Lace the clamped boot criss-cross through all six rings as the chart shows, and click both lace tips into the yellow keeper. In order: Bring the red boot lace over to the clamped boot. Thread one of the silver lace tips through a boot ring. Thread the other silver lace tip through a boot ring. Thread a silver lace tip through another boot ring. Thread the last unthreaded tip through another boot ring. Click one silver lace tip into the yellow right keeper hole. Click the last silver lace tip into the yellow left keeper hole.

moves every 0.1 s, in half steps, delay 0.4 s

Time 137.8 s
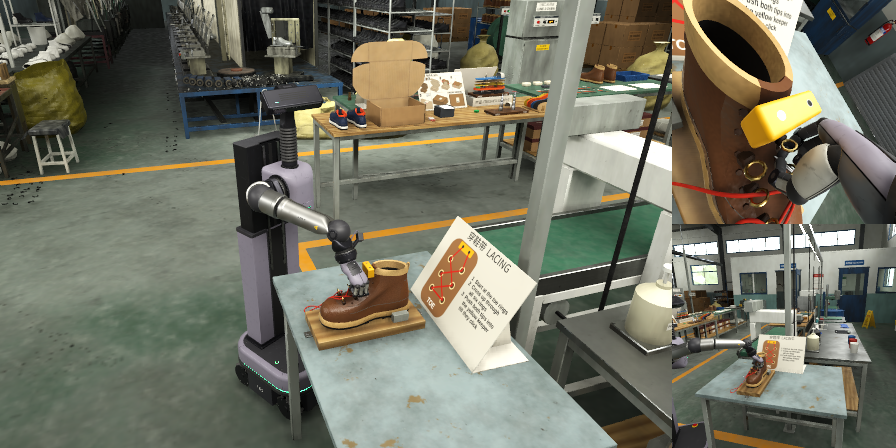C526 R510710560499597522559518422000t514533590i517544592m505536557r492535550e433656610

R496490500518510452500
R496492502518510452500
R496492502518510452500
R496492502519510451500
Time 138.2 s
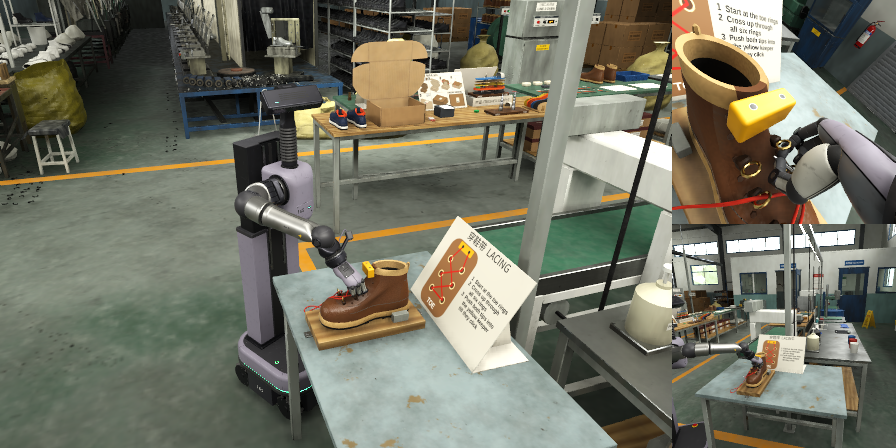C526 R511709560526591532560511420000t515533590i517544592m505537556r492535550e423662608

R494490501519512451500
R494490501519512451500
R494490501518510452500
R494488501517508454500
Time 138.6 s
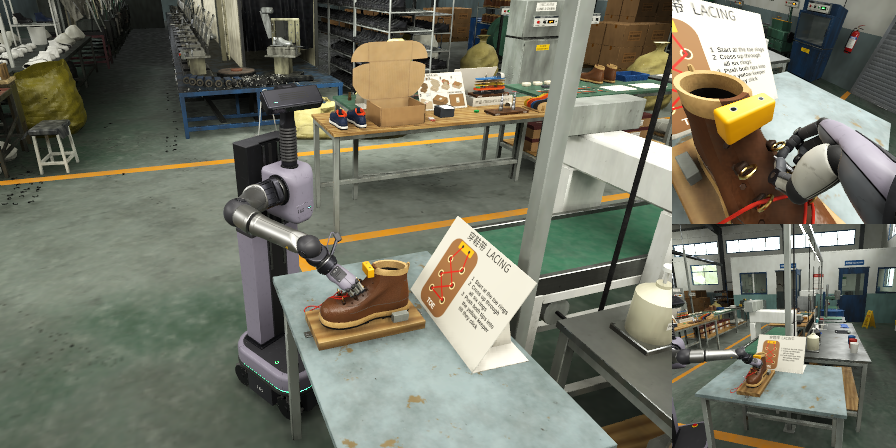C526 R511707560550578538557503418000t515533590i517544592m505537556r492535550e415668608

R497486505513502461500
R497480508506498468500
R500476512499492483500
R502468513492490497500i500497498
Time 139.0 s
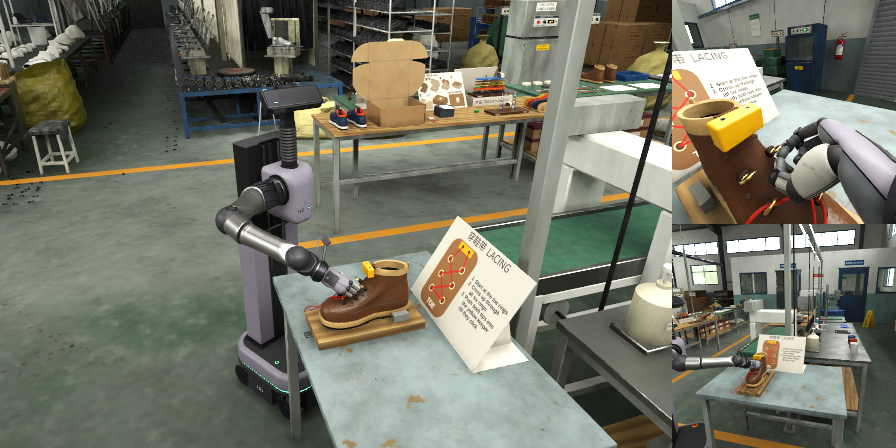C526 R511705560571557541552497415000t515533590i517544592m505537556r492535550e409675608

R503466514489496517500t501502499i500498499
R505464510490506531500m500500501
R506458509487520544500i500498499
R506452509486528550500e514408511
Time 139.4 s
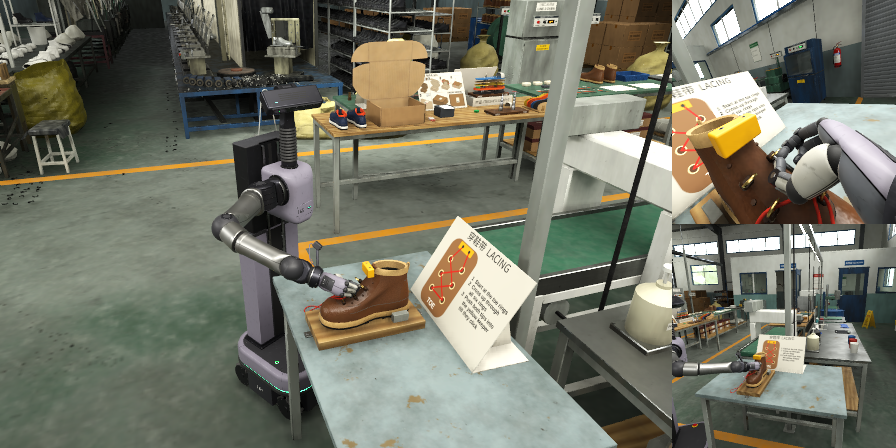C526 R511702561578544544553492415000t515533590i517544592m505537556r492535550e407679609

R506446506483534553500e525400516
R506446501484538556500e539398520
R511450502481536557500t500503498i500497498
R517456506480532558500m500500499
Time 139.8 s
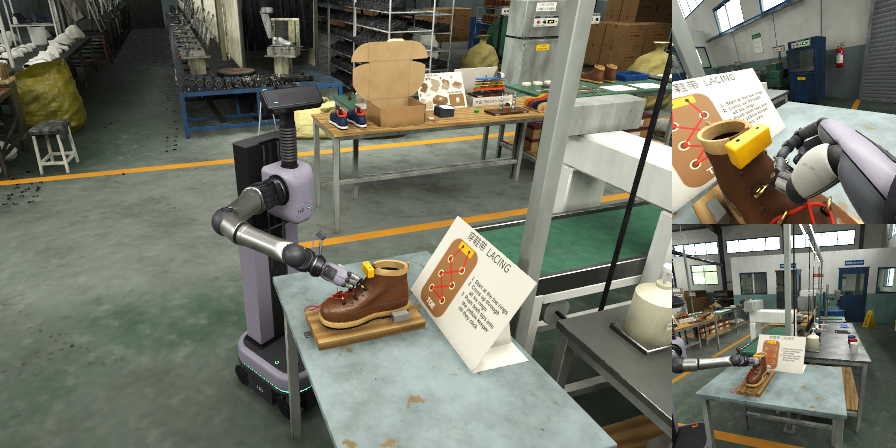C526 R512698563570559539551496414000t515533590i516544592m505537557r492535550e408668609

R528468512478524562500
R538478521477514563500
R547486527476506565500
R550492529478502562500
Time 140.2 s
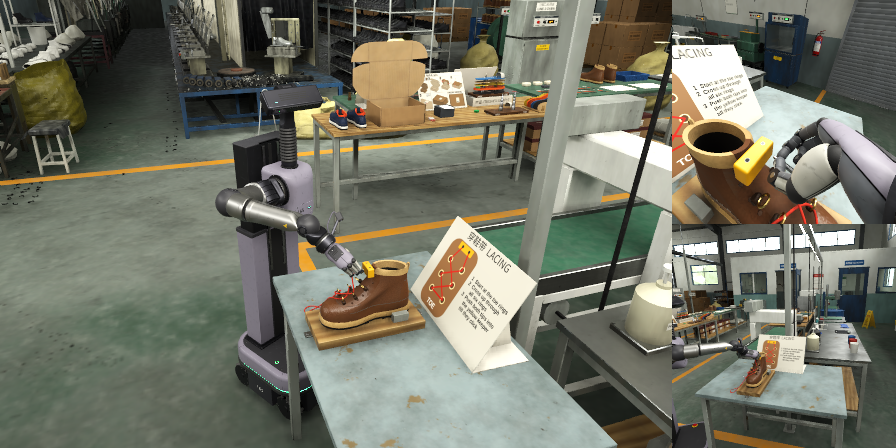C526 R513691563554581522535501406000t515533590i516544592m505537557r492535550e416653612

R539496524484500544500
R523496516491500525500
hold
hold
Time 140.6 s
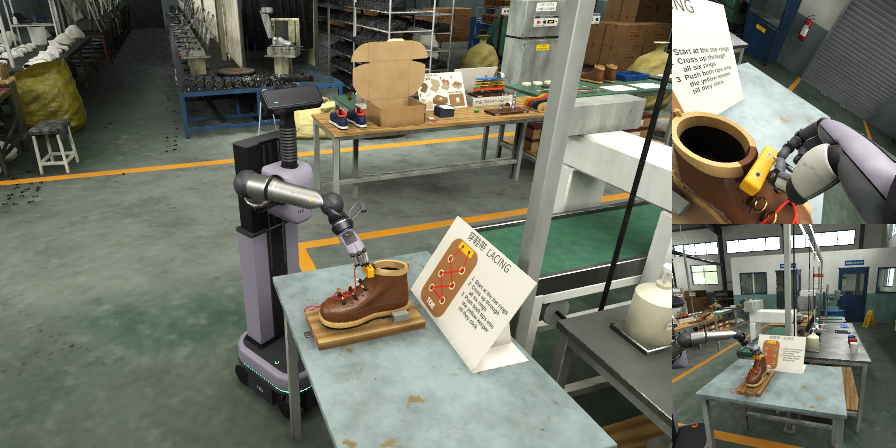C526 R518688565525597508527501404000t515533590i516544592m505537556r492535550e434642618

R501498503499500502500
hold
hold
hold
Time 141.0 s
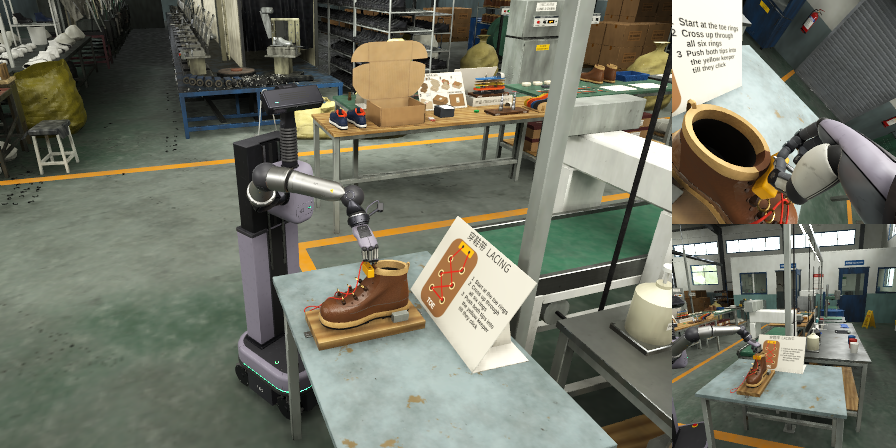C526 R521688567510599503527500404000t515533590i516544592m505537556r492535550e441640620

R500506504505496484500
R500512504508494472500
R498514503508494472500
R499514502e470518484
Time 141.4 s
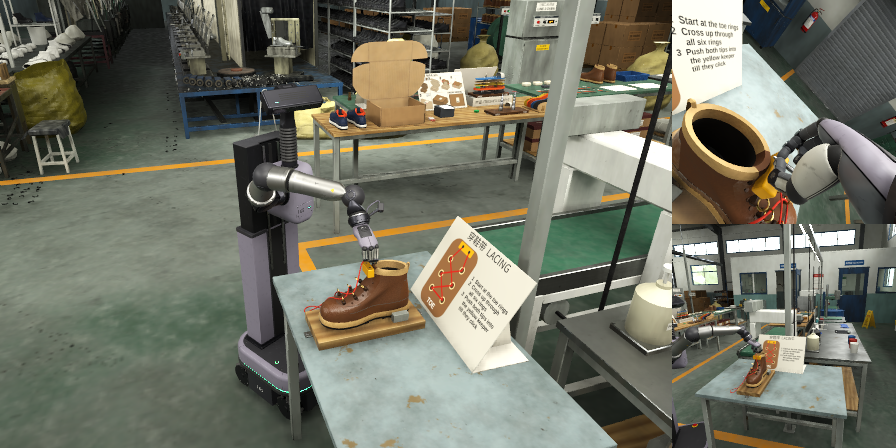C526 R521688567509600503527500404000t515533590i516544592m505537556r492535550e441640620

R501508503504498490500
R502504504
hold
hold
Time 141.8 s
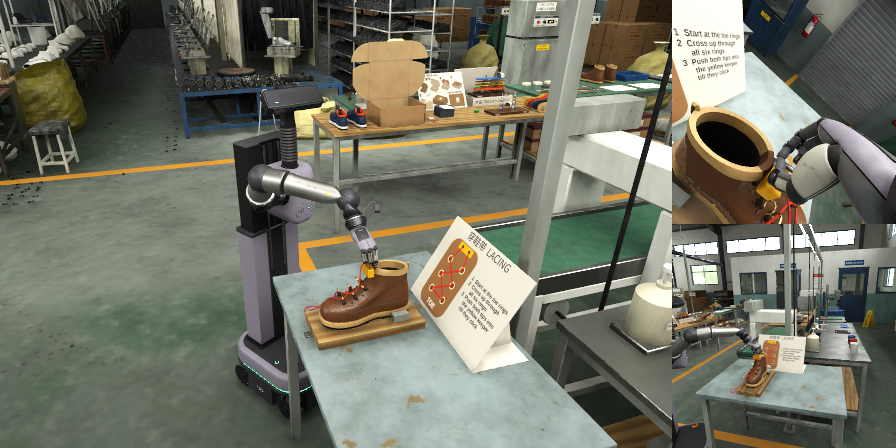C526 R521690567521598506530500405000t515533590i516544592m505537556r492535550e435642618

hold
Rt500501499i500499499
Rt501500500i500499500
Rt500498500i500502500
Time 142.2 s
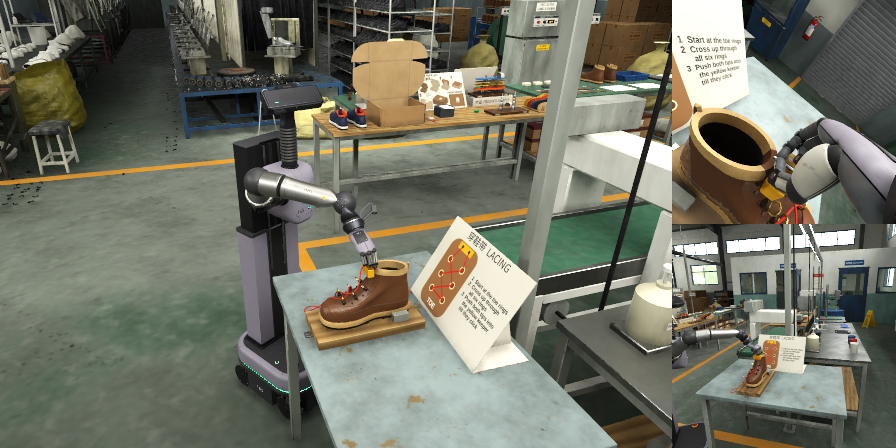C526 R521691568523597508530500405000t515533590i516544592m505537556r492535550e434643617

Rt500497500i500503500
Rt500496500i500505500
R501498503t500495500i499507500m500499502r500499502
Ri499506500m500499503r500499504
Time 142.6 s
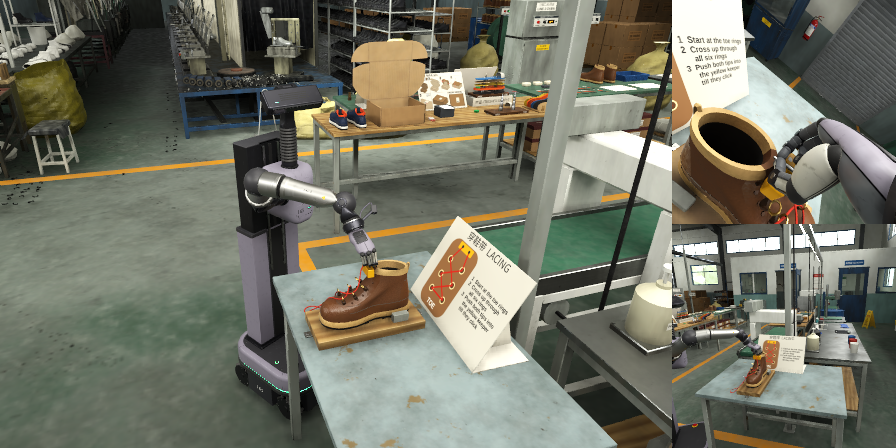C526 R521691568523597508530500405000t515533590i516544592m505537556r492535550e434643617

Rm500500505
Rm500500505r500500503
Rr500500502
R494498501497500508500
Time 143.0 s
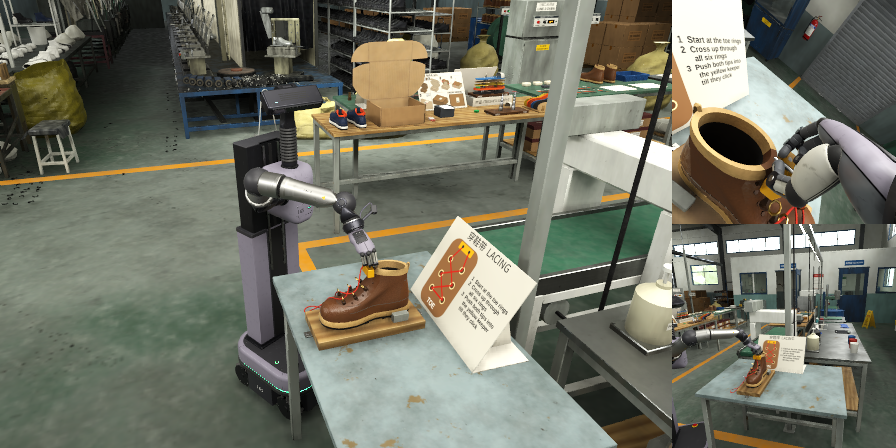C526 R521691568523597508530500405003t515528590i515550592m505537557r492534551e434643617

R487498499493500519500
R479498496490500531500
R475498494487500539500
R479498496488500535500
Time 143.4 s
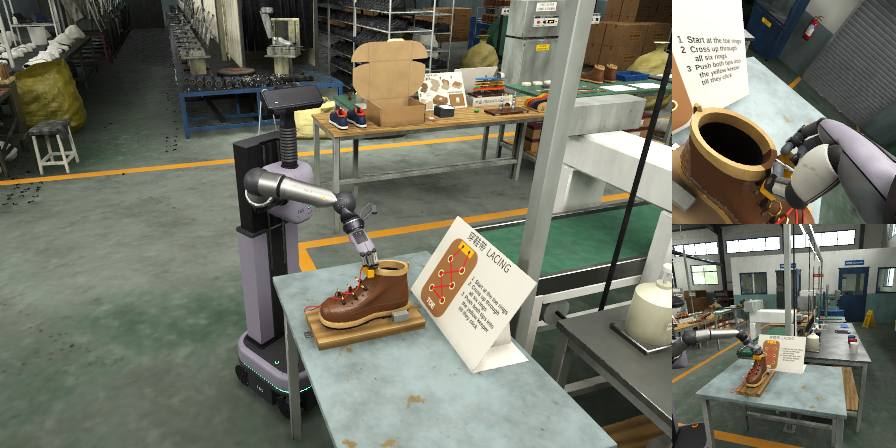C526 R521691568523597508530500405006t515526590i515553592m505536562r492534555e434643617

hold
R491498499
hold
hold
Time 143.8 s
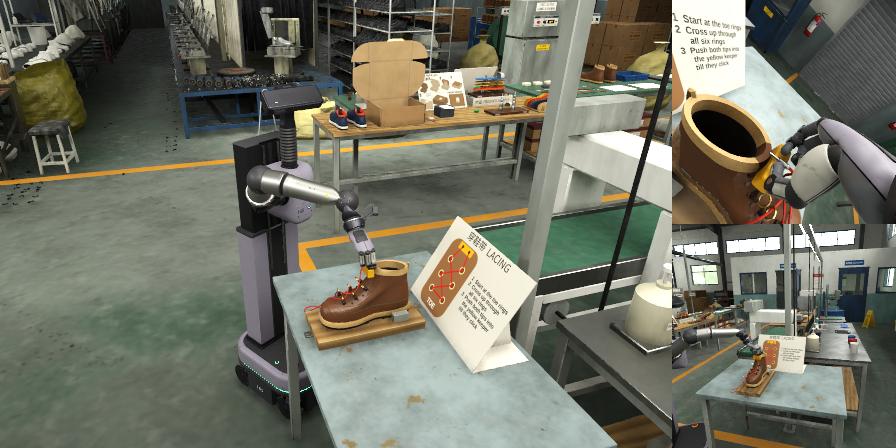C526 R518691566507600503530500405006t515526590i515553592m505536562r492534555e438641619

hold
hold
R499500502500492500500
R497500501500484500500
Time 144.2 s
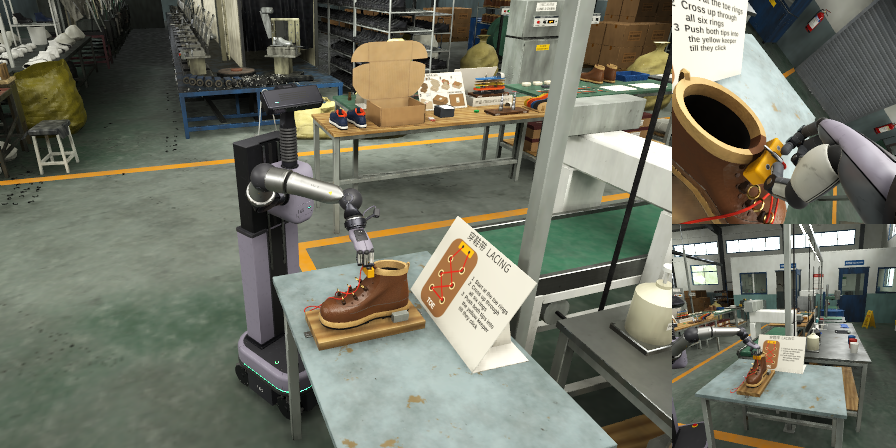C526 R516691566500600500530500405006t515526590i515553592m505536562r492534555e439641619

hold
R497500501
hold
hold
hold
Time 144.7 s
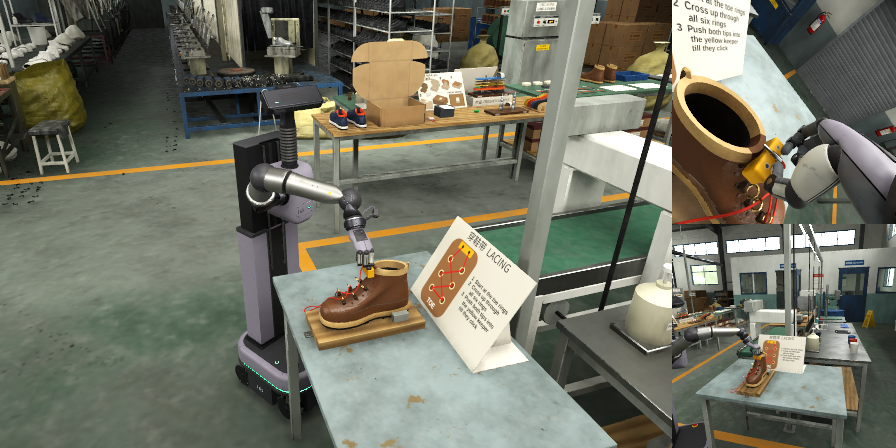C526 R516691566500600500535500406006t515526590i515553591m505536562r492534555e438641619

hold
Rt499505500i500495500
hold
Rt500504500
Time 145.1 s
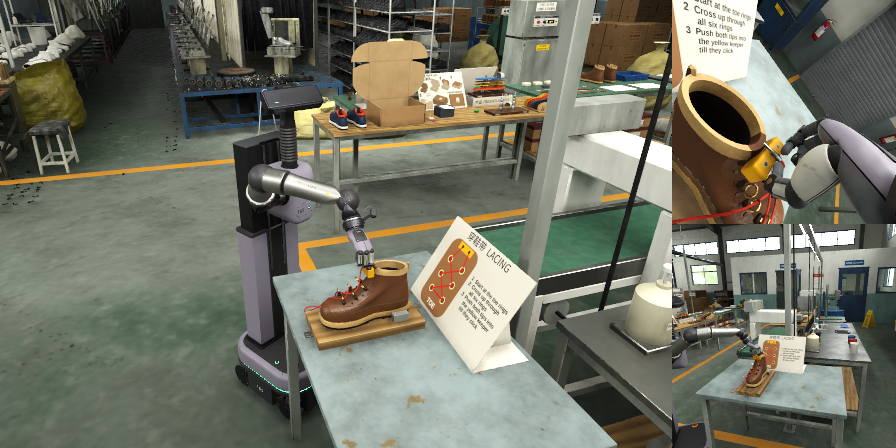C526 R516691566500600500537500407006t515526590i515553591m505536562r492534555e437641619

Rt500503500i500496500
Ri500496500
Rt500502500i500496500
Rt500499500i500500501
Rt501502499i501498499m500500499r500500499
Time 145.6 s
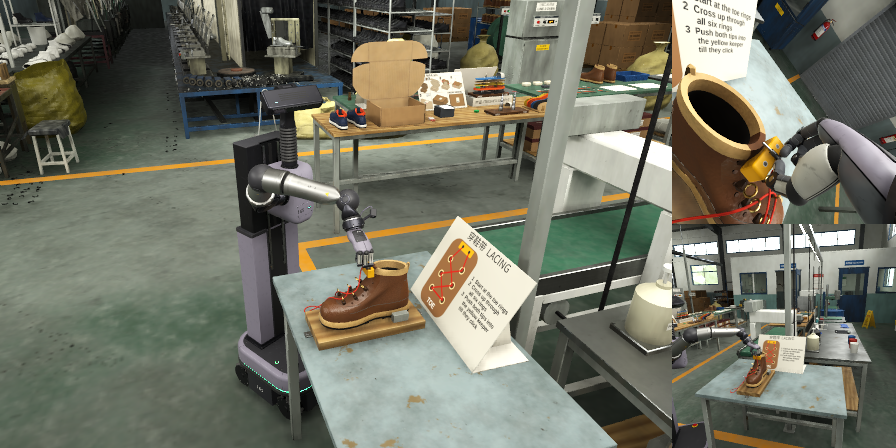C526 R515691565500600500537500407000t514531590i515548591m505536562r492534555e437641619

Rm500500498r500500498
Rm500500497
Ri500498499r500500498
Rm500500498r500500498
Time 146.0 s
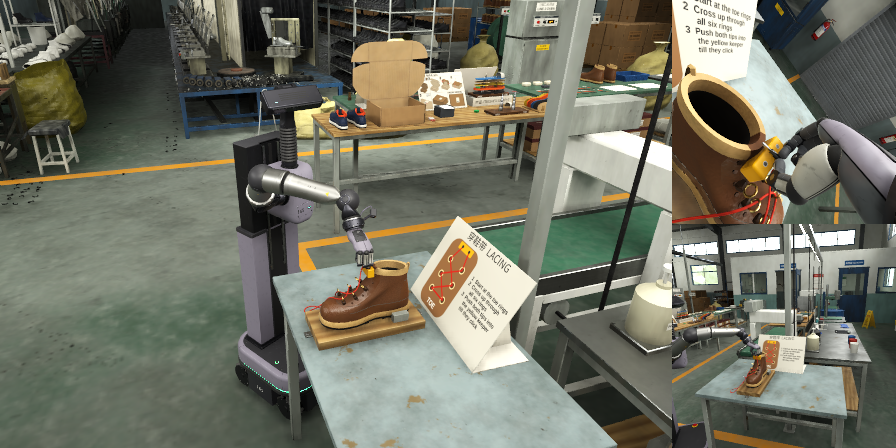C526 R515691566500600500537500407000t514531591i516546592m505536562r492534555e437641619

Rm500500498
Rr500501498
hold
R499494502
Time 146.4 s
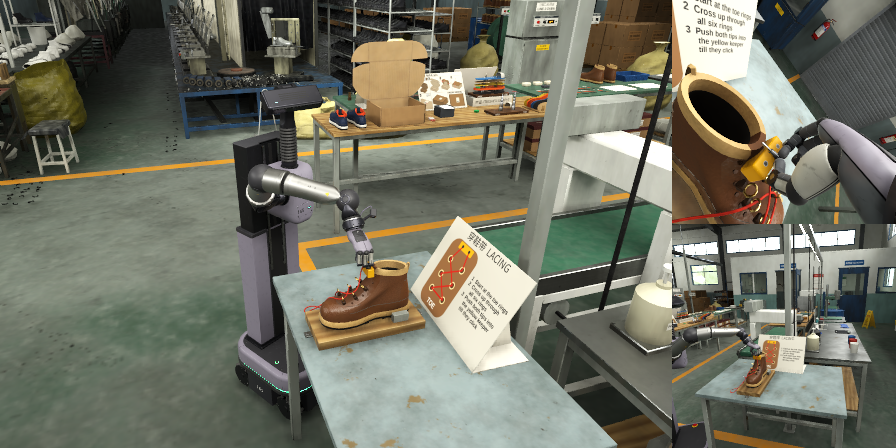C526 R515691566500600500537500407000t515532590i516546591m505536559r492534553e437641619

R498486503
R480488502502502497500
R451500500504508486500
R427522500509512477500e405514483
R419544502513516471500
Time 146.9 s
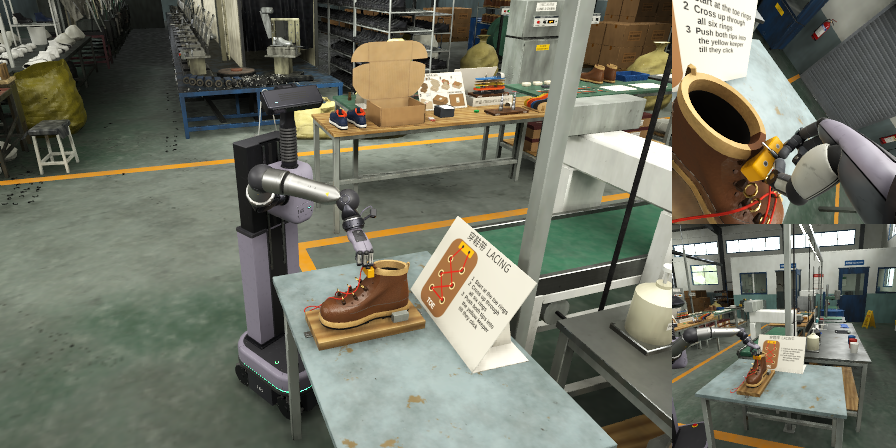C526 R515691566500600500537500407000t515532590i516546591m505536557r492535551e437641619

R429566505518516467500
R443582509523516463500
R460576511521514466500
R476552509
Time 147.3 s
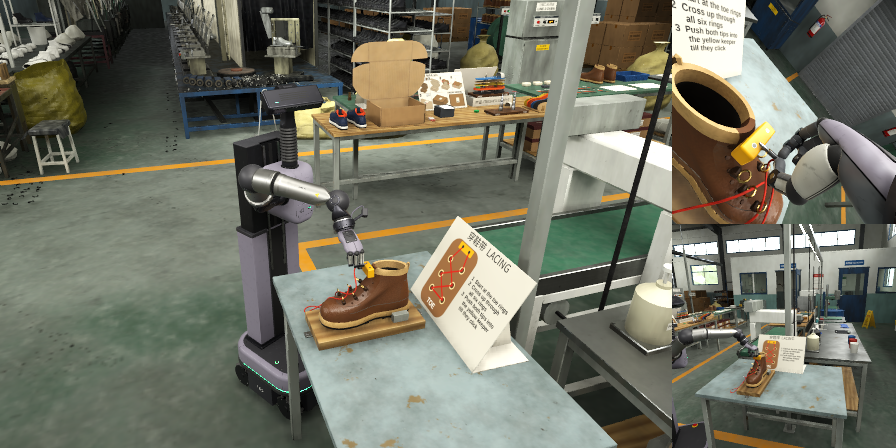C526 R506693565510599504532500405000t515532590i516545591m505536557r492535551e425642617

hold
hold
hold
hold
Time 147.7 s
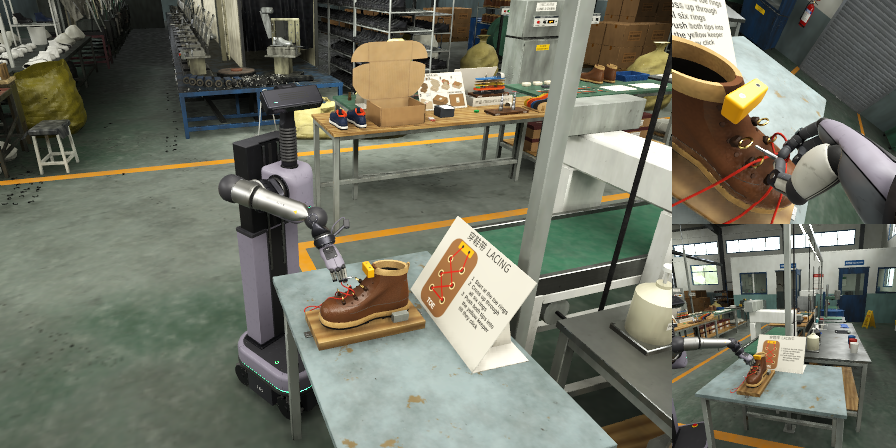C526 R499704566528595513525505403000t515532590i516545591m505536557r492535551e413649615

R505504503504506486500
R510508506509512475500
R513510506510516464500
R513510506512516462500e473532495
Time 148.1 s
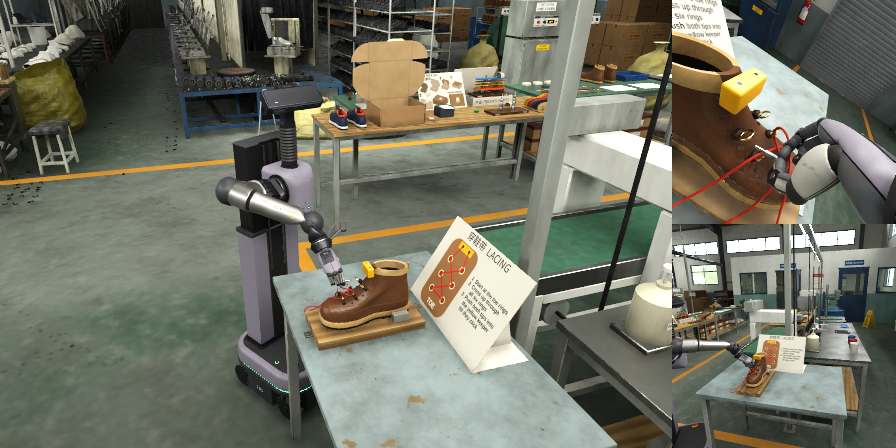C526 R499705567530595513524506403000t515532590i516545591m505536557r492535551e412650614

R510508506508512472500
hold
hold
hold
